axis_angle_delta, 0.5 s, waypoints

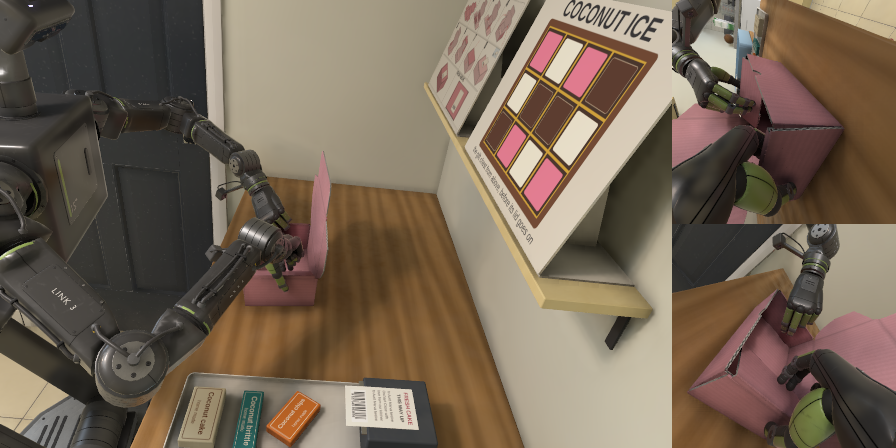R 501 -31 69, 32 8 -94, 8 99 11, 48, tips 15 15 124, 24 79 125, 6 78 125, -10 40 66, -21 39 60. L 509 173 40, 63 -1 -77, 3 100 1, 5, tips 13 -35 124, 23 -56 124, 6 -54 124, -11 -44 55, -22 -42 50. Base. Camera 445 -849 706, 16 84 -51, 99 -13 10

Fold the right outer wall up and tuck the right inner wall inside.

right position: -0.1 -0.5 -1.2; rotation: -0.55 -0.79 0.28 11.5; gripper: 4.4; thumb: 0.0 0.0 0.1; index: 0.0 0.0 0.0; middle: 0.1 -0.5 0.0; ring: 0.0 0.0 0.0; little: -0.1 0.0 -0.1
left position: -0.1 0.0 -0.7; rotation: -0.50 0.86 -0.07 0.6; gripper: 0.0; thumb: 0.5 -2.1 -0.8; index: 0.0 0.1 0.0; middle: 0.0 0.9 -0.5; ring: 0.0 0.1 0.1; little: 0.0 0.0 0.0
base: 0.0 0.0 0.0
